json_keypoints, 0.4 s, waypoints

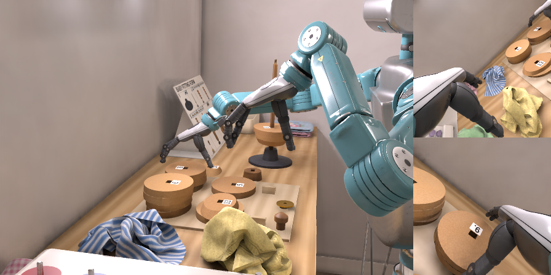R 682 -140 849, 3 18 -98, 100 7 4, 96, tips 15 -28 114, 21 122 114, 4 122 116. L 409 320 1052, 0 0 -100, -100 0 0, 96, tips 15 12 123, 21 -106 124, 4 -106 125. Base. Camera 313 1260 1289, 21 -95 -24, -98 -22 2
{"right": {"points": [678.5, -161.5, 966.5, 624.1, -144.1, 846.1, 739.6, -135.5, 851.0], "thumb": [14.8, -28.0, 114.0], "index": [21.5, 121.7, 114.4], "middle": [3.8, 122.0, 115.5]}, "left": {"points": [409.3, 319.5, 1172.1, 351.3, 319.5, 1052.1, 467.3, 319.5, 1052.1], "thumb": [15.2, 12.0, 123.1], "index": [21.2, -105.7, 124.2], "middle": [4.1, -106.2, 125.3]}, "base": [0.0, 0.0, 0.000]}

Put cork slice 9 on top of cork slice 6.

{"right": {"points": [678.5, -161.0, 950.1, 624.1, -143.6, 829.6, 739.7, -135.0, 834.6], "thumb": [14.9, -28.9, 113.2]}, "left": {"points": [409.2, 319.6, 1172.2, 351.2, 319.5, 1052.2, 467.2, 319.5, 1052.2]}, "base": [0.0, -0.1, 0.000]}
